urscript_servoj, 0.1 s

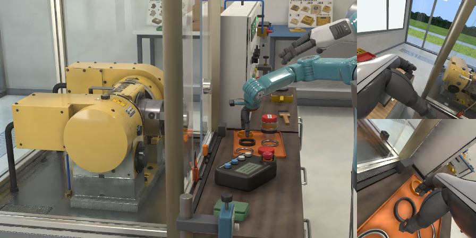R joints 82 66 -85 104 -130 102 -55, 474 -461 65, 0 0 -100, 5 -100 0, 79, tips 15 0 125, 21 94 125, 4 94 125. L joints 114 80 -37 117 97 -94 95, 401 333 519, 44 -67 -60, -82 -57 4, 96, tips 15 12 123, 21 -106 124, 4 -106 125. Torso joints 255. Base. Camera 628 1638 750, 5 -96 -29, -100 -5 -1
servoj([1.4380, 1.1588, -1.4922, 1.8213, -2.2623, 1.7889, -0.9644]) # right
rq_move(45) # right
set_thumb([0.015, 0.000, 0.125]) # right
set_index([0.021, 0.094, 0.125]) # right
set_middle([0.004, 0.094, 0.125]) # right
servoj([1.9872, 1.4028, -0.6413, 2.0362, 1.6915, -1.6471, 1.6550]) # left
rq_move(0) # left
set_thumb([0.015, 0.012, 0.123]) # left
set_index([0.021, -0.106, 0.124]) # left
set_middle([0.004, -0.106, 0.125]) # left
set_torso([0.255])
set_base([0.000, 0.000, 0.0000])

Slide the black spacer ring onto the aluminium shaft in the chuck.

servoj([1.4302, 1.1574, -1.4954, 1.8178, -2.2675, 1.7792, -0.9606]) # right
rq_move(44) # right
